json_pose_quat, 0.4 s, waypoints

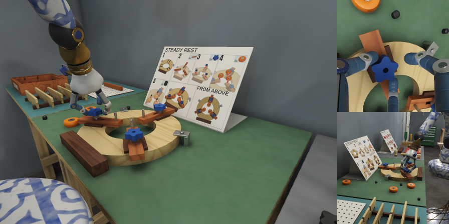R 399 351 81, 29 32 -90, 94 -27 21, 49, tips 0 -35 146, 25 15 145, -29 18 146. Base. Camera 169 -225 279, 65 67 -35, 71 -70 -1
{"arm": {"position": [0.399, 0.351, 0.081], "rotation": [0.037, -0.766, -0.604, -0.219], "gripper": 0.049, "thumb": [0.000, -0.035, 0.146], "index": [0.025, 0.015, 0.145], "middle": [-0.029, 0.018, 0.146]}, "base": [0.000, 0.000, 0.000]}

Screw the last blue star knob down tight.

{"arm": {"position": [0.397, 0.351, 0.080], "rotation": [0.027, -0.745, -0.637, -0.196], "gripper": 0.055, "index": [0.031, 0.018, 0.147], "middle": [-0.031, 0.018, 0.147]}}
